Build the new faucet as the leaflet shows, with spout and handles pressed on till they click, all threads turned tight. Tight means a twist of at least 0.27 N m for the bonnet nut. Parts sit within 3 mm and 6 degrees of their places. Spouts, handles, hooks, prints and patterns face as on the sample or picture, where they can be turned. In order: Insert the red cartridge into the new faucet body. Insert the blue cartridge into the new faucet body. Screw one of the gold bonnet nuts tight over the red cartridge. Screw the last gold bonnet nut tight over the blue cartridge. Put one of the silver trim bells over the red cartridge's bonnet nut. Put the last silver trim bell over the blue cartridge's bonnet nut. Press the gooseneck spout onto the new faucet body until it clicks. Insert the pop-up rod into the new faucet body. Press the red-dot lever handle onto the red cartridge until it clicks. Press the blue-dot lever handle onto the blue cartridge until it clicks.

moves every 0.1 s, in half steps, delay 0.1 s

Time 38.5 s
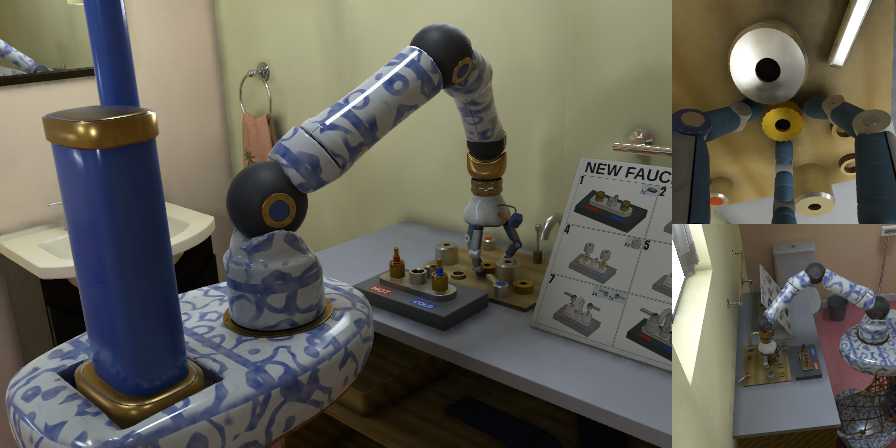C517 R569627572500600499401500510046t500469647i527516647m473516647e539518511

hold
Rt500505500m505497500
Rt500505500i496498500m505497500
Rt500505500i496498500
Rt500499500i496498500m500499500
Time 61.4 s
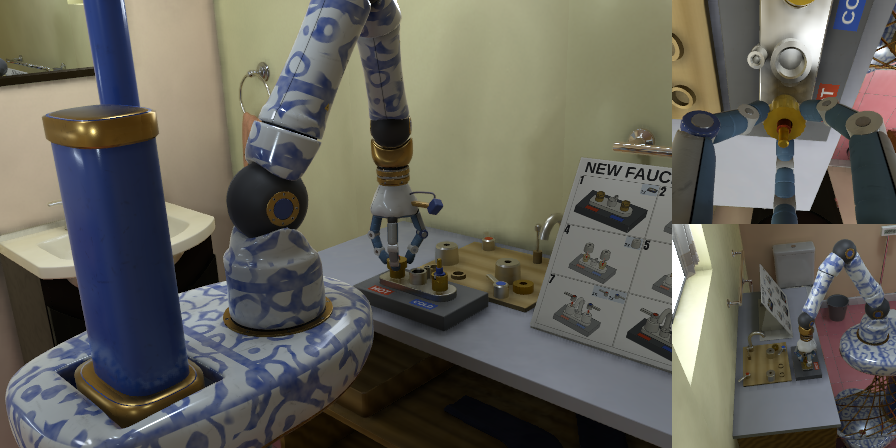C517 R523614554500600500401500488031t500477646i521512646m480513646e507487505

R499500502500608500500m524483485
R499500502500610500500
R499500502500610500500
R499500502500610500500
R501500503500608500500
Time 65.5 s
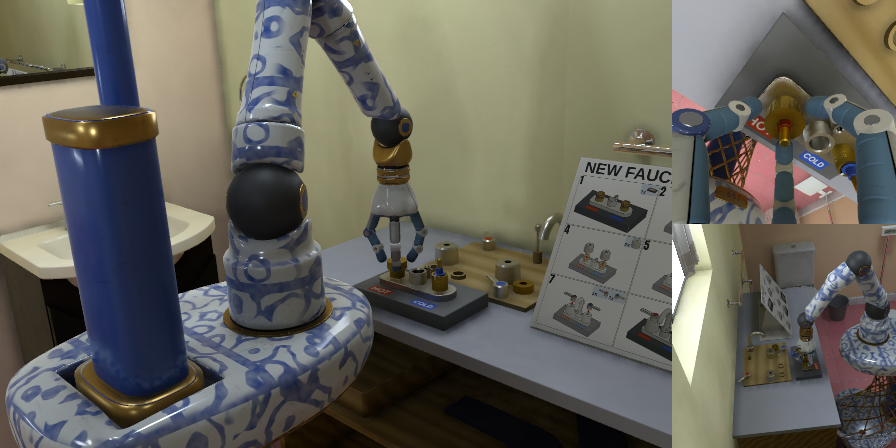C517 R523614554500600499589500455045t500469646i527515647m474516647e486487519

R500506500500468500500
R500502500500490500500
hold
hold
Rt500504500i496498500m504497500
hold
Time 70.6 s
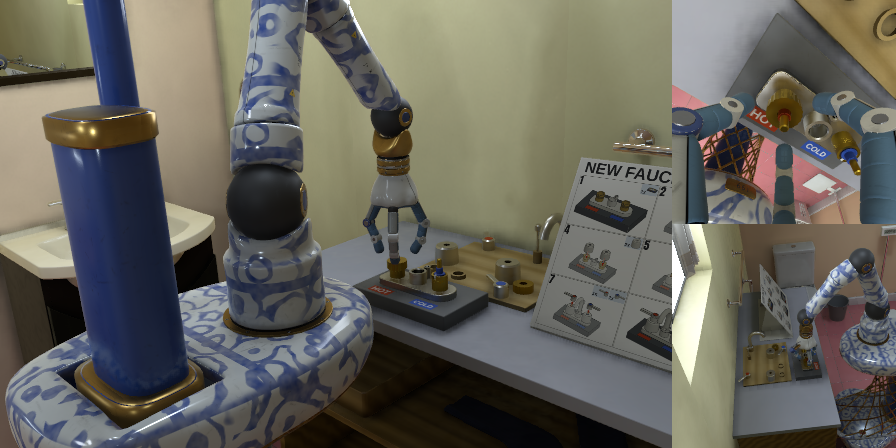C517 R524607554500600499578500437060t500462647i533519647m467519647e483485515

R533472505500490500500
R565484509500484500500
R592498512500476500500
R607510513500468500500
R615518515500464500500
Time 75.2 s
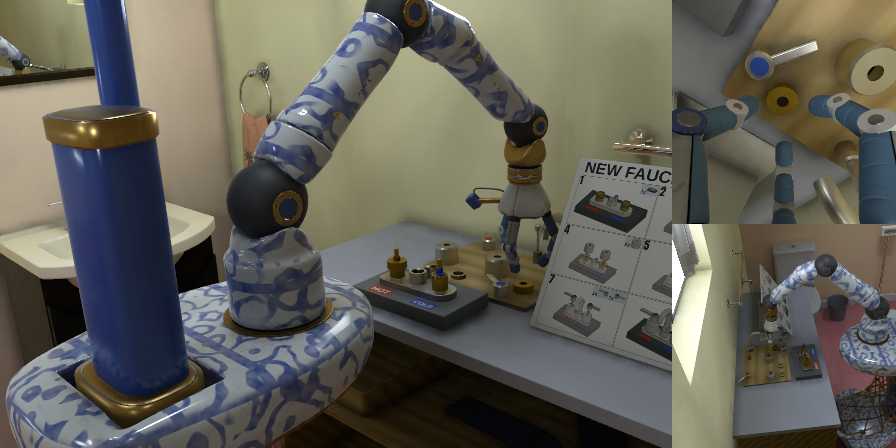C517 R581618546500600500555500583050t500467647i529517646m471517646e526504515

hold
hold
hold
R502514501498496499500t500502500i498499500m502499500
R502526501498492499500t500506498i494496498m506496498
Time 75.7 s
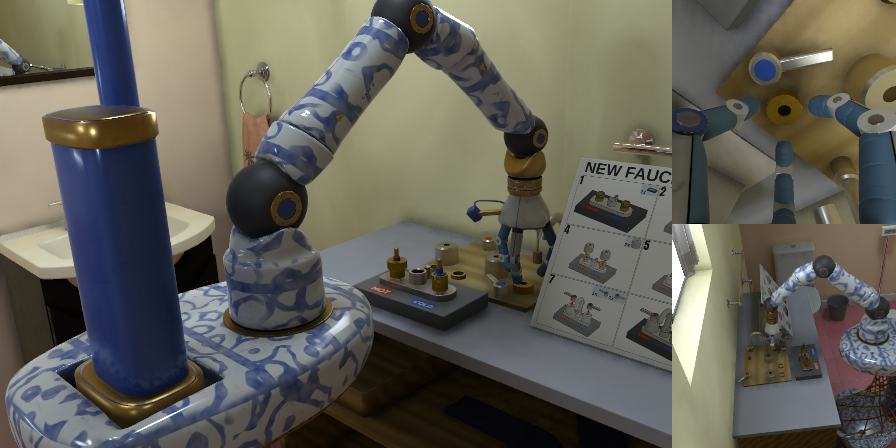C517 R581621546500600500550500587050t500467647i529517646m471517646e527505515

R502530501t500502500i499499500m501499500
R501524498t500506498i493496498m507496498
R500514500t500498501i502501501m499501501
hold
hold
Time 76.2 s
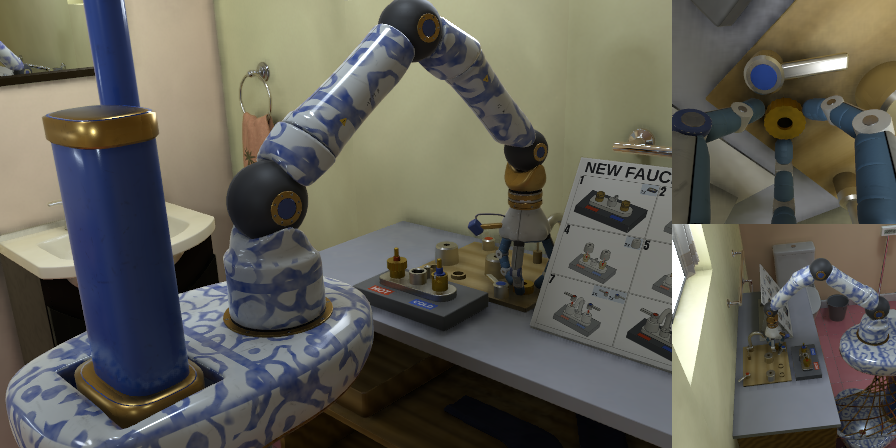C517 R581627546500600500547500588042t500470646i525514646m475515646e529508516

R498500499
Rt500503500i498499500m502499500
Rt500505500i496498500m504498500
Rt500505500
Rt500505500i496498500m504498500
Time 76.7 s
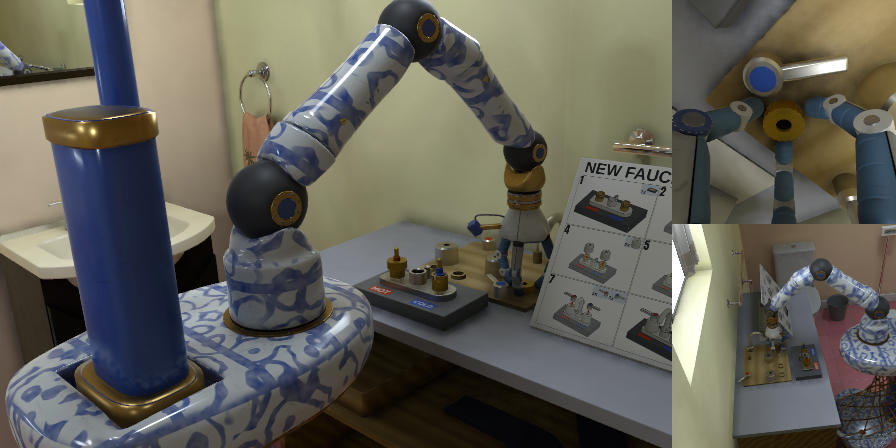C517 R581627546500600500547500588038t500473647i524514646m477514646e529508516

Rt500505500i496498500m504498500
Rt500501500m499500500
Rt500504498i495497498m505496498
Rt500513494i485491492m516490492
Rt500519491i478487488m524486487
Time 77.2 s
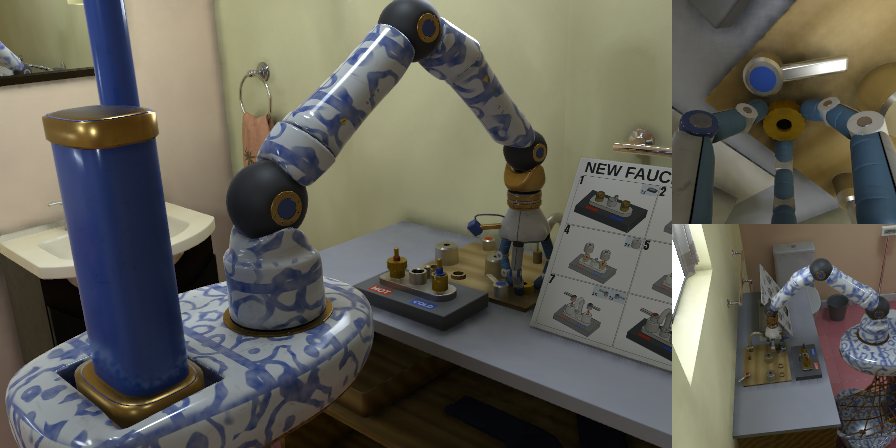C517 R581627546500600500547500588033t500476646i521512646m478513646e529508516

hold
R500496500t500518492m523487487
R500482500i478488488m524487487
R499466497500496500500
R491454491500480500500t500519491i477487487m525486486
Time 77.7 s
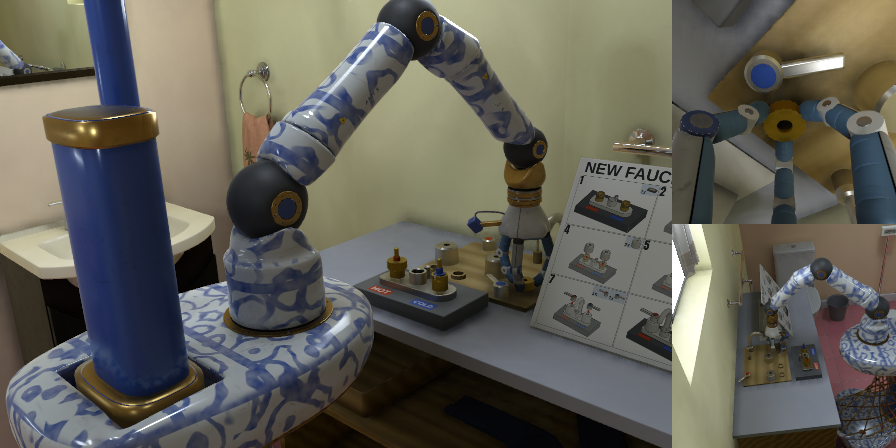C517 R581623546500600500546500589031t500477646i521512646m479513646e527506515

R481450484500460500500t500520491i475486486m526485485
R472450480498436499500
R468454478498418499500i475487486
R467462480499412502500
R467470482499412502500
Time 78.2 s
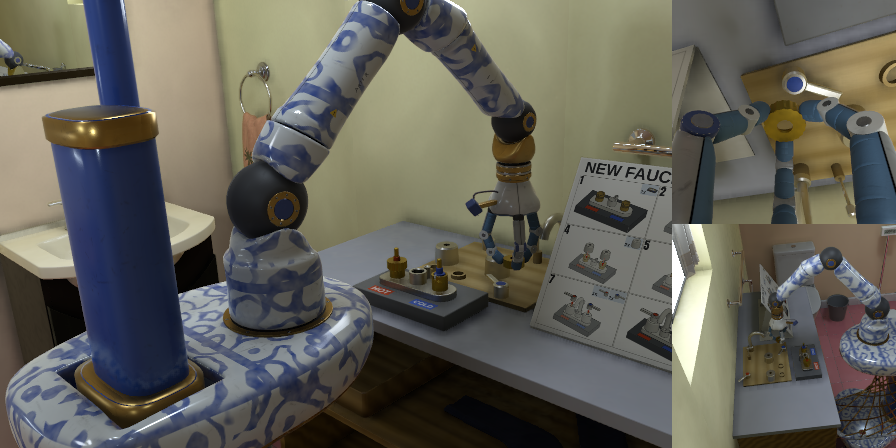C517 R574611541501600500487500599031t500478646i521512645m479513646e521496505

R466474484500410500500
R465476486500410500500
R467480486497410501500
R467482486497412501500
R466484488499414502500
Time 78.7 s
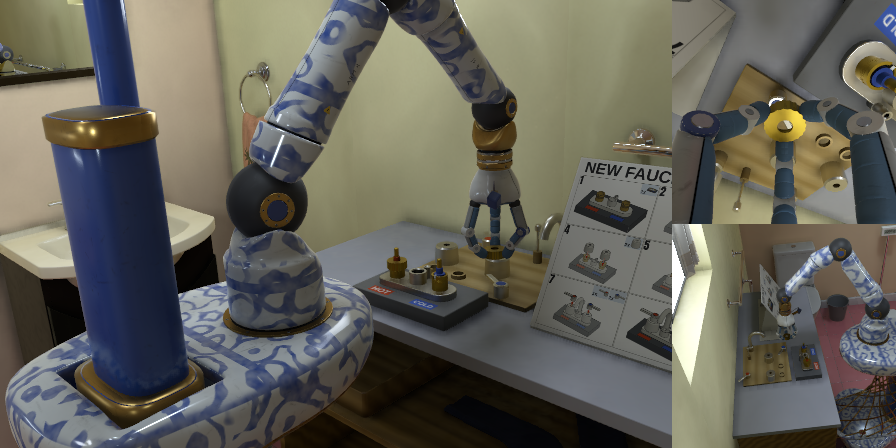C517 R564605537501600499417501556031t500478646i521512645m479513646e516489496

R464484487499412502500
R463486489500412500500
R460488490500410500500
R457490488499412502500
R453492491499414502500
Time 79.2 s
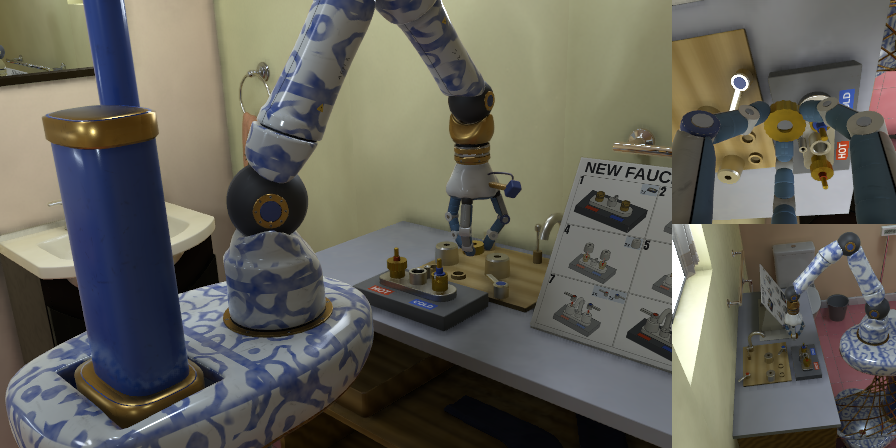C517 R554601534501600500403501475031t500478646i521512645m479513646e510485489

R450496494499414502500
R447500499497416501500
R455506505497432501500e497498488
R466510511499454502500e516506481
R483508508502476501500e517506484
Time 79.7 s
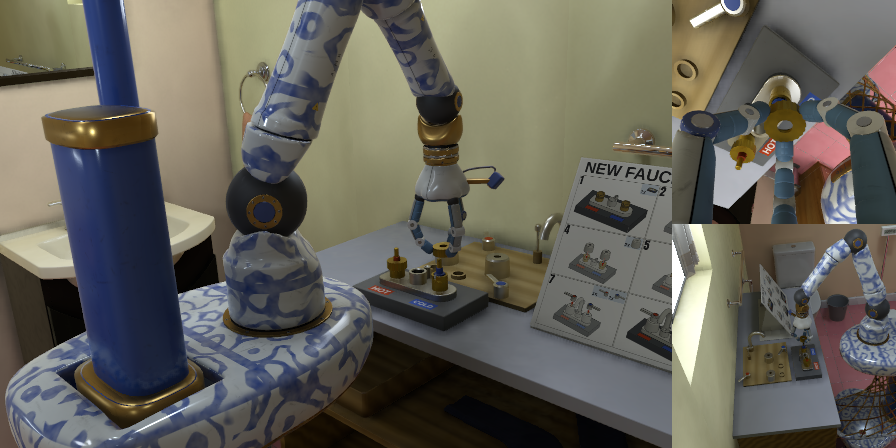C517 R541602534501600499440500420031t500478646i521512645m479513646e508483485

R495502502
hold
hold
R503506504496500503500
R504514506496500505500e532516502
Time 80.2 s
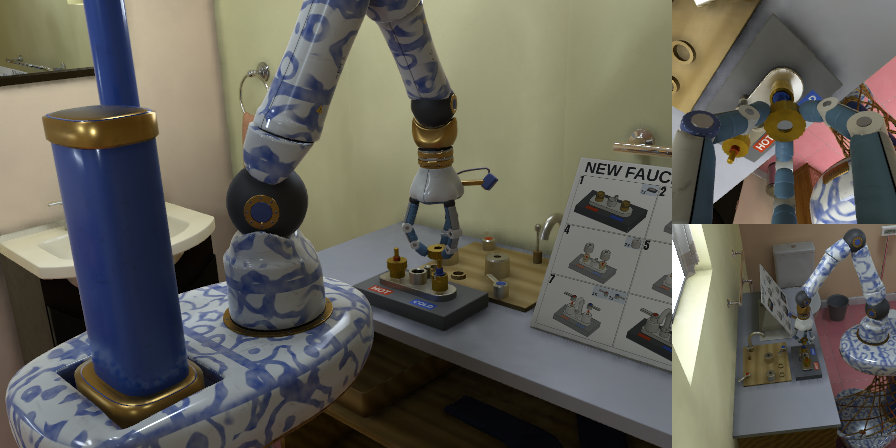C517 R540603535500600499443499418031t500478646i521512645m479513646e510484484

R505522504e538518498
R502526501e536518495
R500526500e530518497
R500524500e522514500
R500520500e516510503
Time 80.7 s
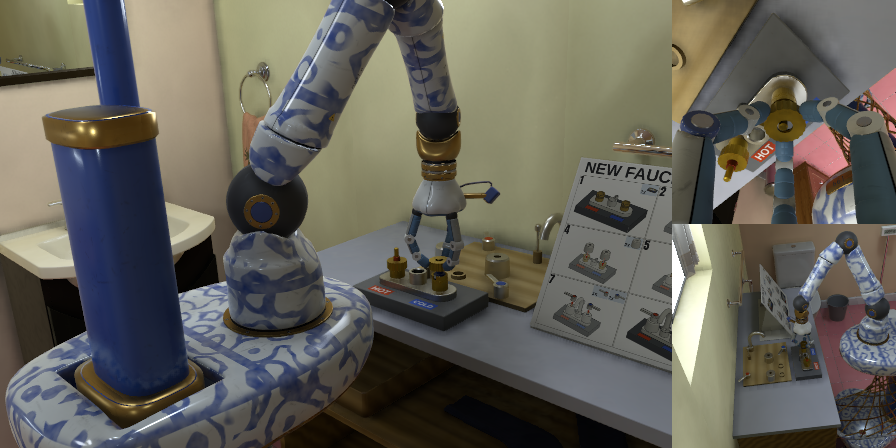C517 R541609535498600498442497418031t500478646i521512645m479513646e519489484

R500516500e512508503
R500512500t500519491i475488486m527485484
R500510500
R500506500
hold
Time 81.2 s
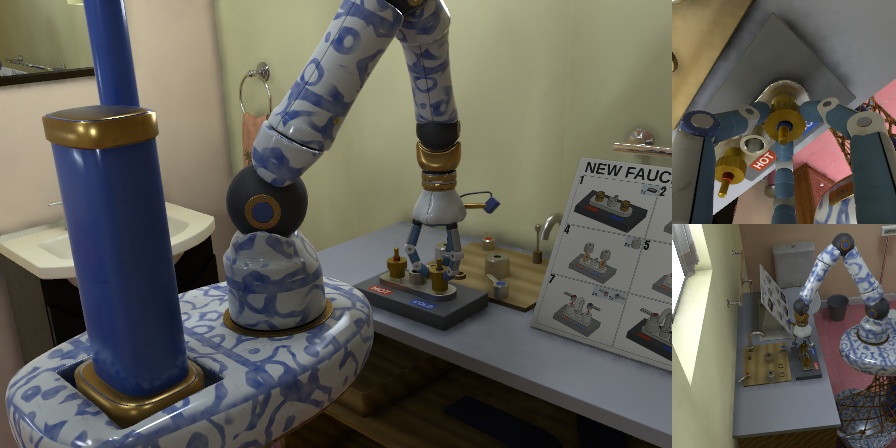C517 R541613535498600498442497418031t500478646i520513645m479513646e521491485

hold
R501500498500526500500
R501500498500556500500
R501500498500584500500
R501500498501602498500
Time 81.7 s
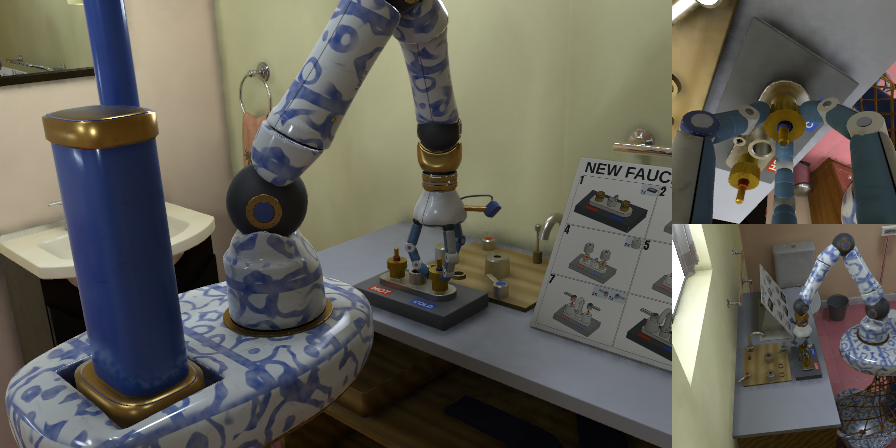C517 R541613535498600499416497446031t500478646i520512645m479513646e519489487

R499500497499610497500
R498500499500612500500
R498500499500612500500
R498500499500612500500
R498500499500610500500
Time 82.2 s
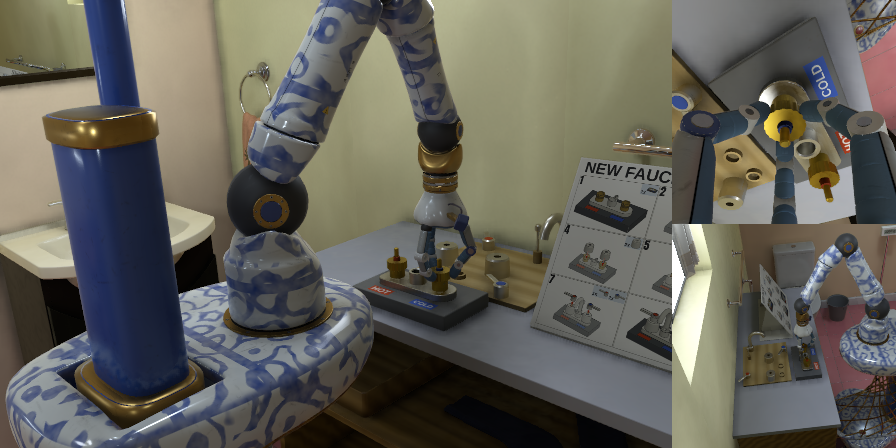C517 R541613535498600501411498546031t500478646i521512645m479513646e513487492

R500500500500612500500
R497500501500612500500
R499500502500612500500
R499500502500612500500
R499500502500614500500
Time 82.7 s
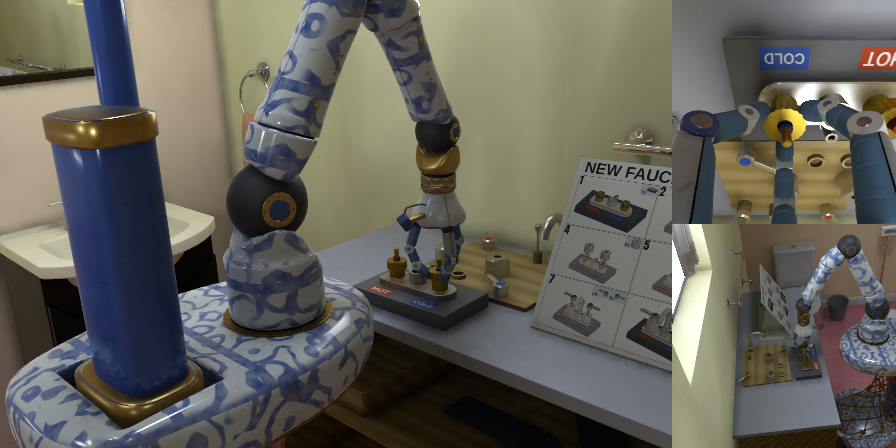C517 R541613535500600502497498600031t500478646i521512645m479513646e507485497

R499500502500614500500
R499500502500612500500
R498500504500614500500
R498500504500612500500
R498500504500612500500
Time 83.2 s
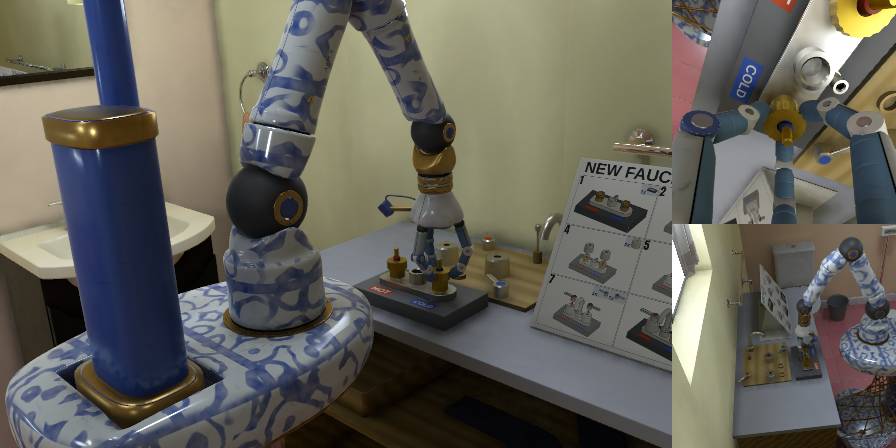C517 R540613535502600501586498550031t500478646i520512645m479513646e502485503

R501500503500612500500
R501500503500612500500
R501500503502612501500
R501500503502614501500
R501500503500614500500
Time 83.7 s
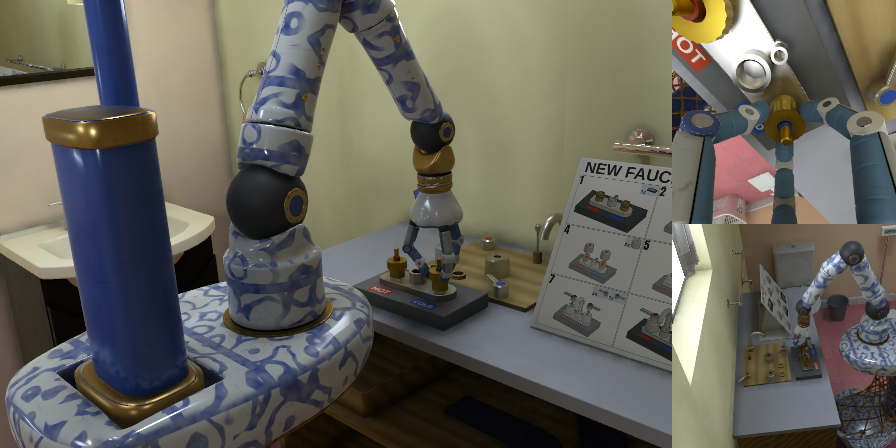C517 R541613535502600499586498448031t500478646i520512645m479513646e498485509

R501502503500612500500i474489486m527486484
R501502503500612500500
R499500502499612502500
R500502500499612502500
R500502500500612500500
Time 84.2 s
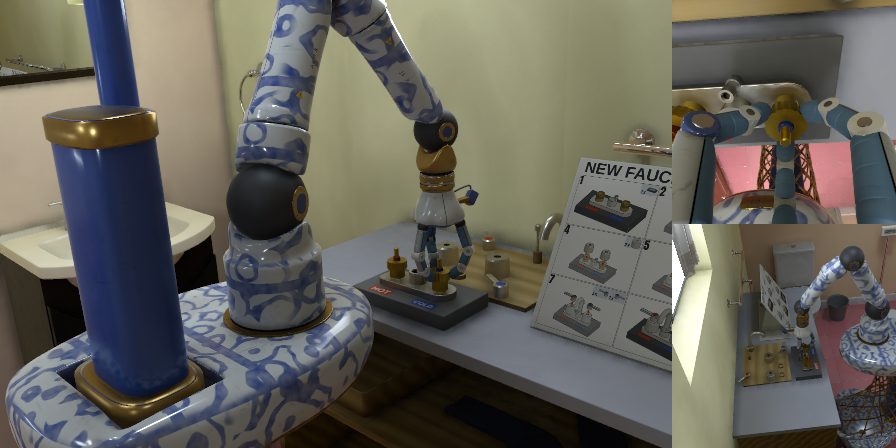C517 R541613535500600497496497400031t500479646i521513646m479514646e494487516

R500502500500612500500t499517492m526484484
R498502499500614500500
R498502499500608500500
R497502501499588502500
R497502501499562502500e485512526
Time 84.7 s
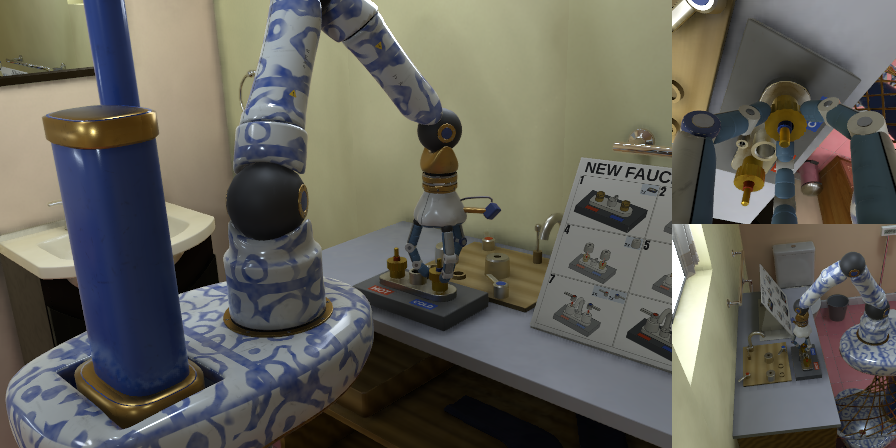C517 R541613535498600499415498448031t500478646i521513646m480513646e489490522

R497502501500532500500
R497502501500510500500
hold
hold
R497500501t500509496i485494494m514492493
R500498500t500499500i499500500m501500500e494504508
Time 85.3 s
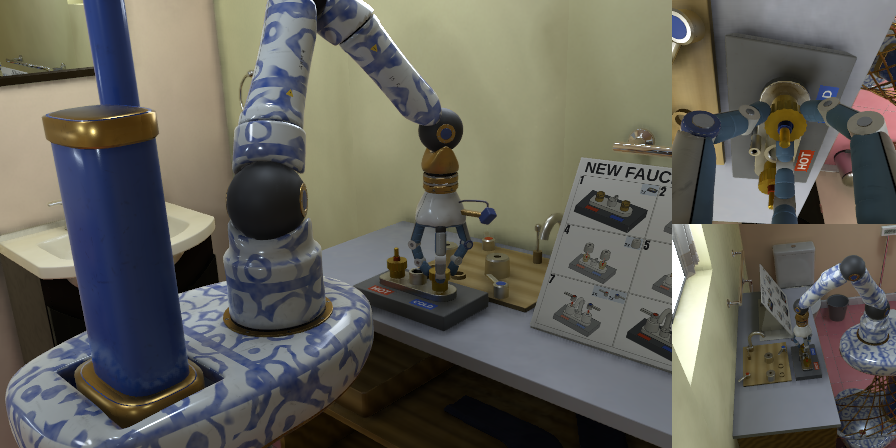C517 R541613535498600499408498462031t500478646i521513646m479513646e488491524

R500498500i501500500m499500500e490506511
R500496500500494500500t500499500i501501500m499501500e493504506
R500492500500474500500t500499500i501501500m499501500e497494492
R500490500502446501500t500498500i501501500m498501500e505488480
R498492499503418499500t500494500i504502500m496502500
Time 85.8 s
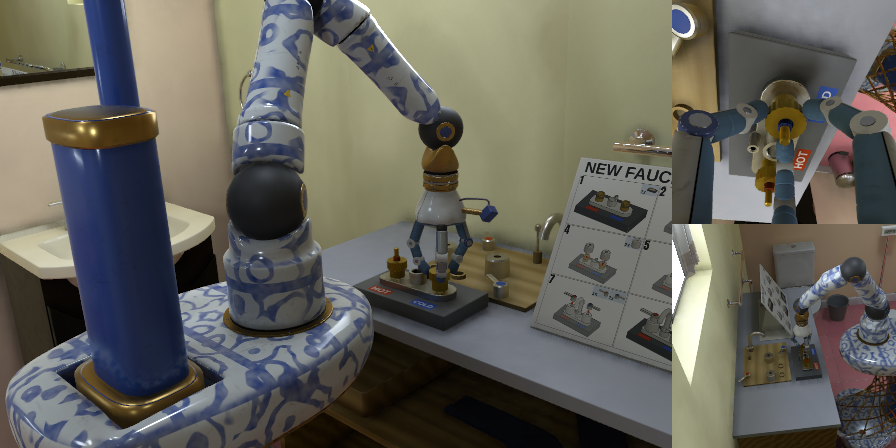C517 R541612535498600498414498449037t500475646i523514646m477514646e487490524

R498496499503396499500i503501500m497501500
R498498499502390501500e525484465
R500500500503386499500m499500500
R500500500503388499500
R498498499501390498500
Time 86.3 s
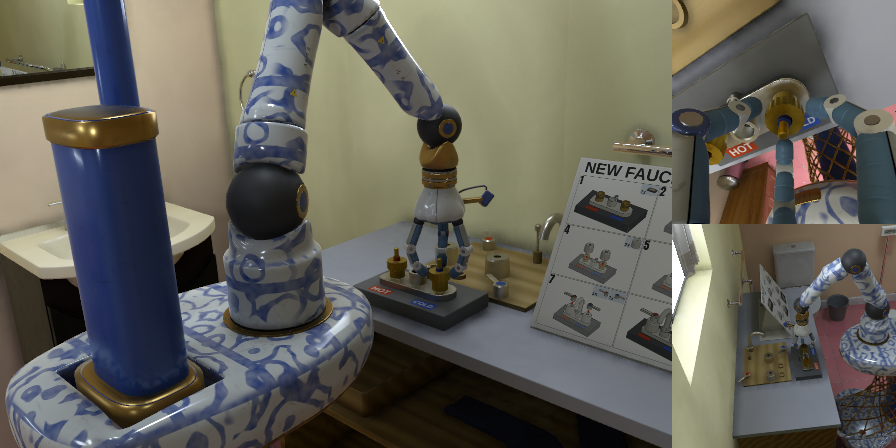C517 R541611535499600499495499400045t500469646i526515646m474516646e492486515

R498498499501388498500
R500500500502388501500
R500500500500386500500
R500498500501388498500
R498498499500388500500
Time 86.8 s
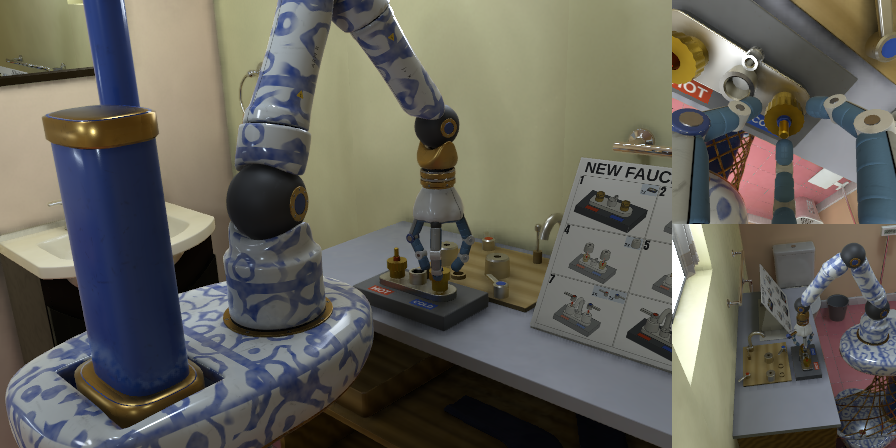C517 R541611535501600499590499457045t500469646i526515646m474516646e496485509

R500500500500390500500
R502500501500386500500
R500500500500388500500
R500500500500390500500
R500500500500386500500
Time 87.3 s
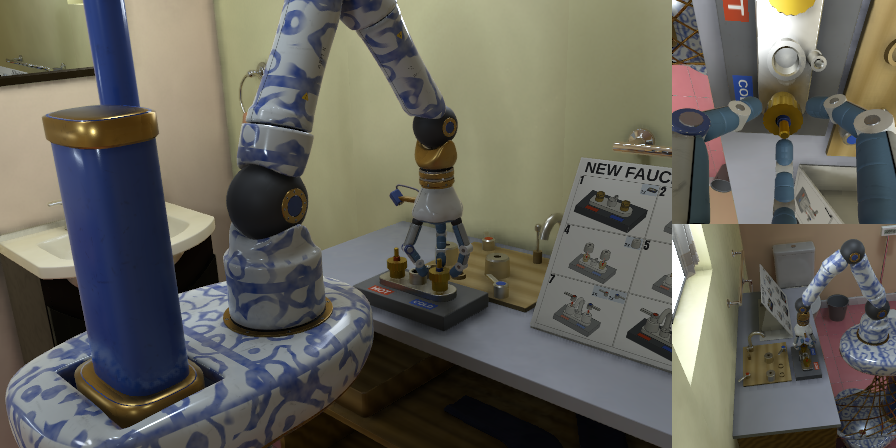C517 R541611535501600500587499549045t500469646i526515646m474516646e500484504

R500498500500388500500
R501498498500388500500
R500500500499388502500
R500500500499390502500
R500500500500388500500
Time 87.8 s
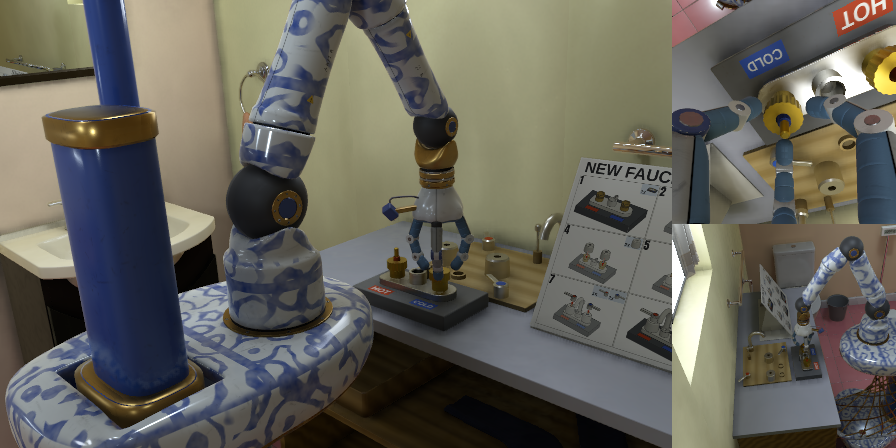C517 R541611535500600500499500600045t500469646i526515646m474516646e504484500

R501500498500386500500
R501500498500386500500
R500500500500388500500
R498500499500388500500
R500500500500386500500
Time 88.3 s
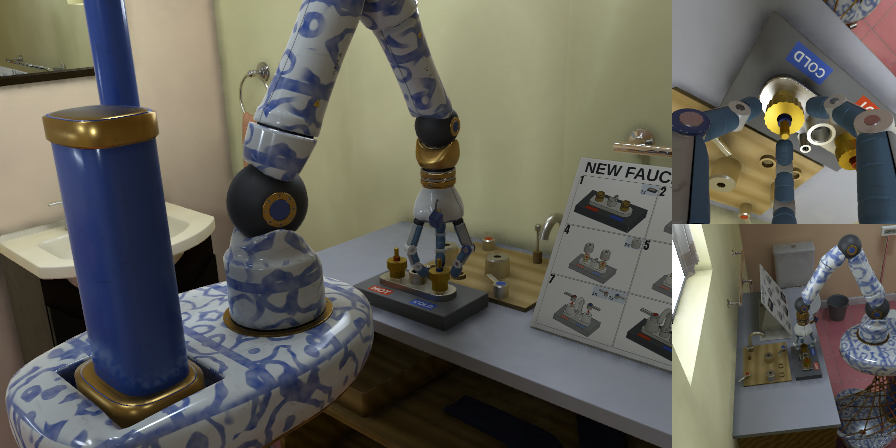C517 R541611535499600500412499548045t500469646i526515646m474516646e508485495

R500500500500388500500
R500500500500388500500
R501502498500388500500
R501506498500392500500
R500508500500410500500
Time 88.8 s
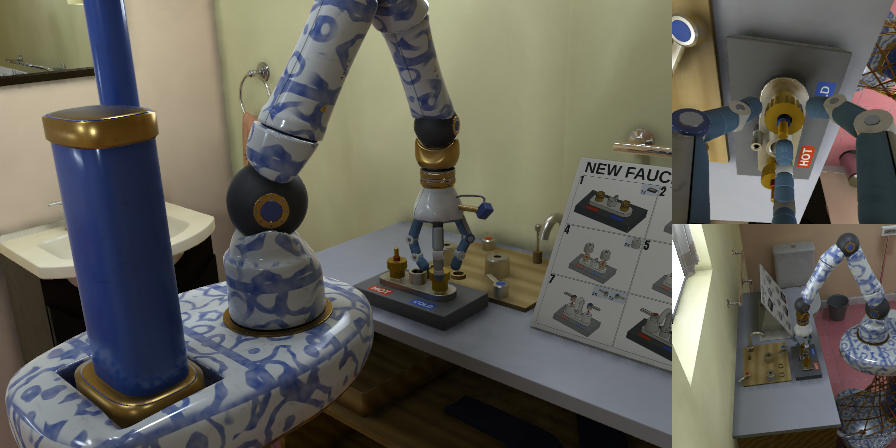C517 R541612535499600499416499446045t500469646i526515646m474516646e514487490

R498506499500440500500e526512477
R500502500500470500500
R501500498500490500500
R499500502
hold
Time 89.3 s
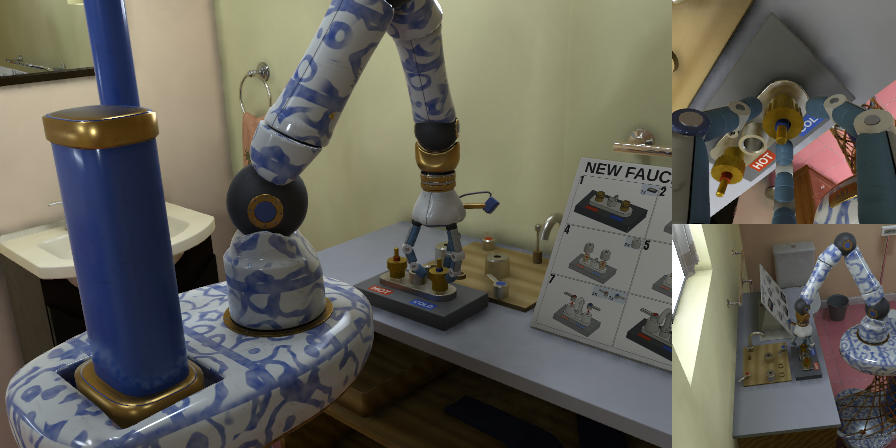C517 R541613535500600499443499418045t500469646i526515646m474516646e517488487

Rt500502500i498499500m502499500
Rt500504500i496498500m503498500
Rt500504500m503498500
Rt500504500i496498500m503498500
Rt500504500i496498500m503498500
Rt500504500i496498500m503498500
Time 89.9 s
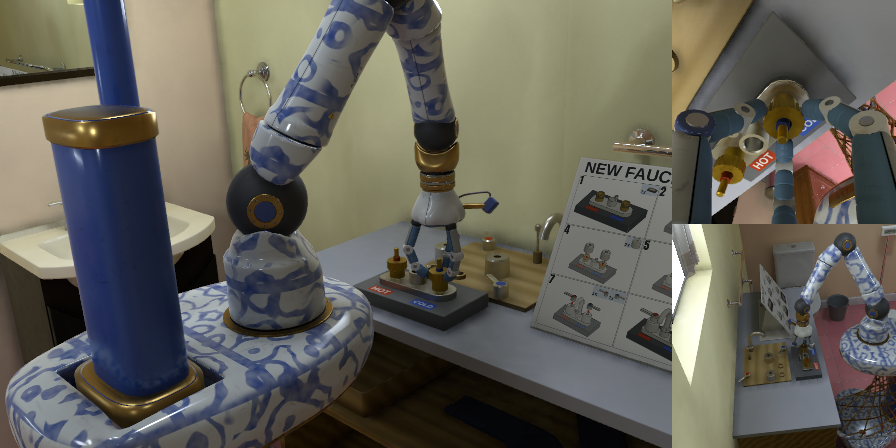C517 R541613535500600499443499418035t500475647i522513647m478513647e517488487

Rt500501500i499499500m500499500
Rt500508497i489494495m510494496
Rt500516493i480488489m520488490
Rt500521489i474484483m526485484
R500500500500504500500i475485485m525485485
R500500500500526500500t500514494i482490491m518489491
R498500499500554500500m517489491
R498500499500582500500i481492491
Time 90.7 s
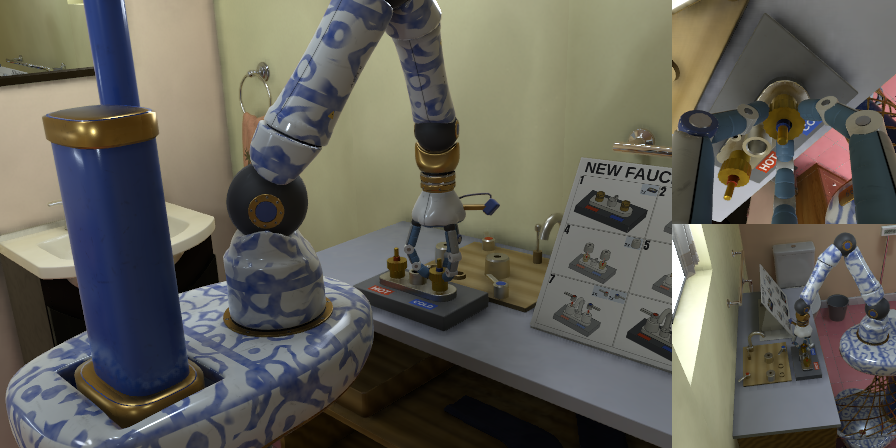C517 R541613535500600499427499431031t500477646i521511646m479513646e516488488

R498500499500602500500i480492490m518488490
R498502499500610500500t500517492i477490488m520487488
R497502501501612498500t500519491i475489486m523485486
R497500501500612500500t500520491i474489486m524485486
R497500501500614500500
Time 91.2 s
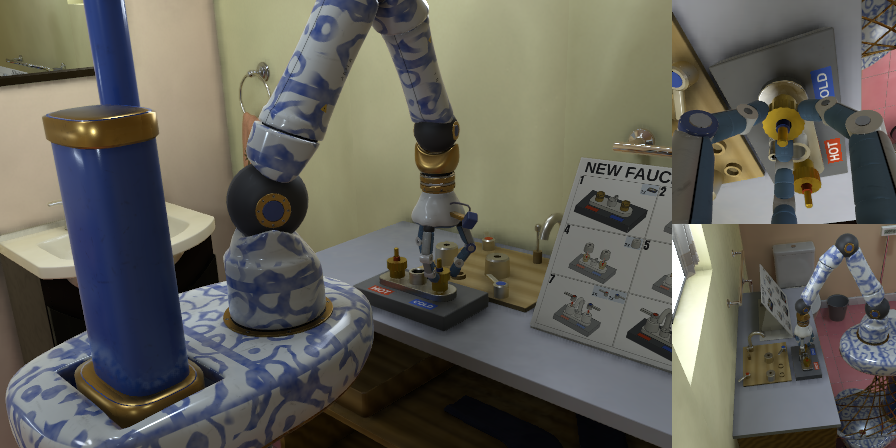C517 R541613535500600500403500526031t500476646i521510645m479512646e511486494

R498502504500612500500t500520490
R498500504500612500500
R498500504500614500500
R498502504500614500500
R500500504500612500500
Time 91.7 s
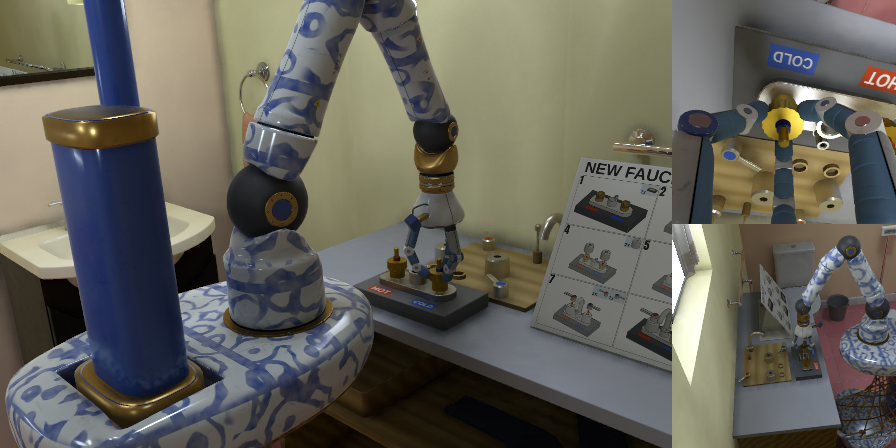C517 R540613535500600500477500597031t500476646i520510645m479512646e506485499

R500500504500612500500
R500502504500614500500
R500502504501614498500
R501500503501612498500
R501500503502612501500i476490487
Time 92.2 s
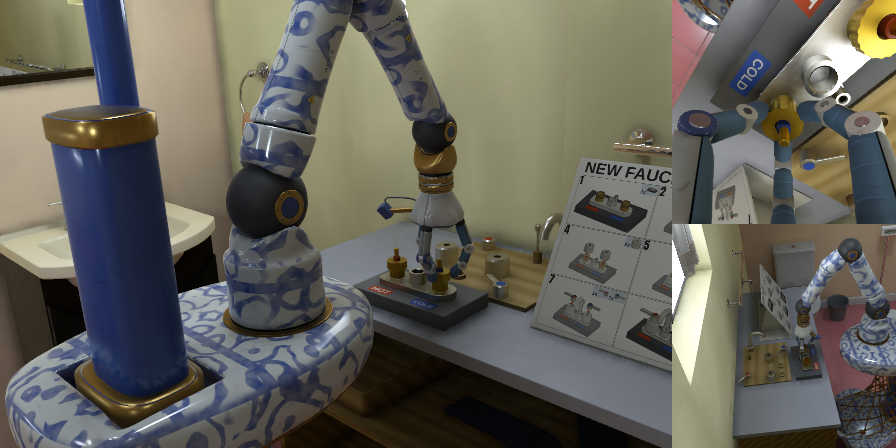C517 R540613535501600499574500567031t500476646i519511645m478512646e502485505

R501502503502612501500
R501502503500612500500
R501502503500612500500
R499502502500612500500
R500502500500614500500
